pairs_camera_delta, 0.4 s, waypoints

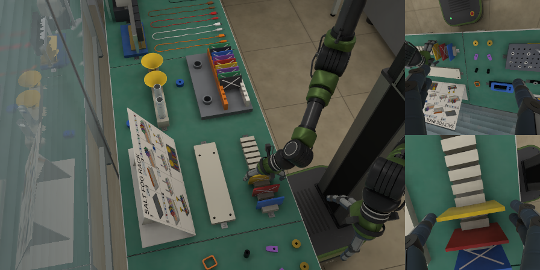R 230 157 1391, -3 41 91, 99 -8 7, 118, tips 0 -68 146, 12 67 146, -12 67 147. L 356 237 959, -18 36 92, 5 93 -35, 126, tips 0 75 145, 12 -74 147, -12 -74 147. Base. Camera 1299, 0 -56 -83

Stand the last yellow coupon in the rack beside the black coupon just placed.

R: position x=+0 y=-1 z=+0 rotation rx=-0.3 ry=-0.1 rz=+0.1 grip=-4 thumb thumb_x=+0 thumb_y=+6 thumb_z=+0 index index_x=+0 index_y=-7 index_z=+1 | L: position x=+0 y=+0 z=+0 | base forward=+1 left=-1 turn_left=+0.0
